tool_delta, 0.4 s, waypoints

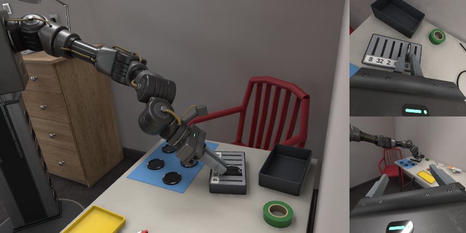R -630 193 502, 93 12 34, 36 -25 -90, 110. L 75 426 600, 72 68 -14, -19 0 -98, 15. Camera 1260, -4 42 91, 99 10 0

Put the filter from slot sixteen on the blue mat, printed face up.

R500500500 L500500499500500500485
